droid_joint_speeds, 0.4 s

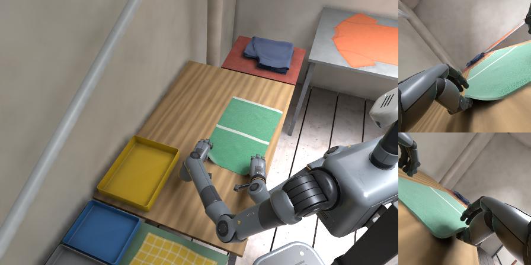R joints 39 -9 -95 62 -17 -114 124, 452 103 35, 49 -32 -81, 68 -45 59, 26, tips 17 26 124, 25 68 125, 6 69 126, -14 66 122. L joints 10 36 -7 80 106 -44 -76, 617 263 35, 42 -42 -81, -57 57 -59, 26, tips 17 -27 123, 25 -69 125, 6 -69 124, -14 -67 121. Torso joints 710. Base. Camera -219 669 1234, 61 -26 -75, -40 -92 0

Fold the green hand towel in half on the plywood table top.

[0.00, -0.01, 0.01, 0.01, 0.00, -0.01, -0.01, 0.67, -0.002, 0.007, 0.001, -0.002, -0.007, 0.002, 0.000, -0.004, 0.001, -0.003, 0.010, 0.000, -0.02, 0.02, 0.01, 0.03, 0.00, 0.00, 0.02, 0.67, 0.000, -0.006, 0.001, 0.000, 0.007, -0.001, 0.000, 0.006, -0.001, -0.003, -0.008, 0.001, 0.000, 0.000, 0.000, 0.000]
